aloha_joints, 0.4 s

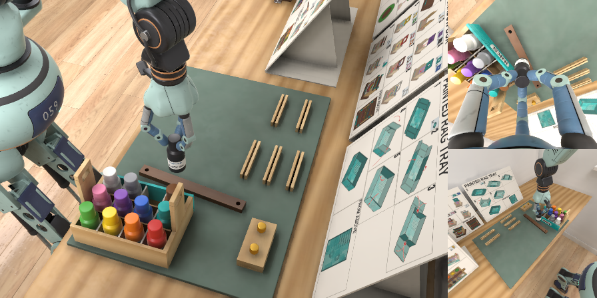R joints 17 21 111 5 40 -44, 421 -134 149, 1 1 -100, 91 40 1, 20, tips 0 -18 145, 15 9 146, -16 9 145. Torso joints 270. Base. Camera 676 -772 821, -17 68 -72, 97 26 2
[0.304, 0.375, 1.937, 0.079, 0.690, -0.776, 0.14, 0.000, -0.018, 0.145, 0.015, 0.009, 0.146, -0.016, 0.009, 0.145, 0.270, 0.000, 0.000, 0.000]

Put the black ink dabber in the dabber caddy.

[0.453, 0.393, 1.916, 0.094, 0.703, -0.989, 0.04, 0.000, -0.007, 0.140, 0.002, 0.000, 0.138, -0.003, 0.002, 0.138, 0.270, 0.000, 0.000, 0.000]
